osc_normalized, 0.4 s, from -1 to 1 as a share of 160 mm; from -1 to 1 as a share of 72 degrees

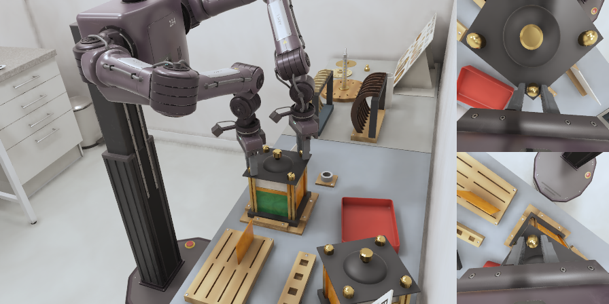R 388 -60 188, 0 0 -100, -62 78 0, 29. L 509 58 188, 0 0 -100, -61 79 0, 29. Base. Camera 805 -986 882, -40 75 -53, 91 40 -11

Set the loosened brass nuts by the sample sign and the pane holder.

[0.000, 0.000, 0.001, 0.001, 0.002, -0.114, 1.00, -0.002, 0.001, 0.002, 0.000, 0.000, -0.112, 1.00, 0.000, 0.000, 0.000]
